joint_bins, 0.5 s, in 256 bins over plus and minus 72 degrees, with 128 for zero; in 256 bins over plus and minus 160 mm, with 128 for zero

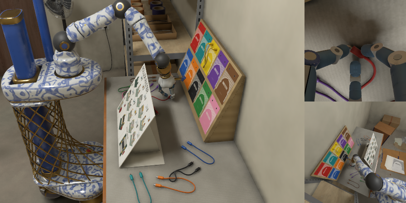R joints -8 59 -37 92 70 50 67, 594 -103 25, 21 22 -95, -66 -69 -30, 21, tips 0 -19 146, 16 9 147, -16 10 147. Torso joints 583. Base. Camera 328 -1496 963, 10 81 -57, 99 -12 -1

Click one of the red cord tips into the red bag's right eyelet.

129 130 129 127 129 127 128 41 128 128 128 129 130 129 127 129 128 128 128 128 128
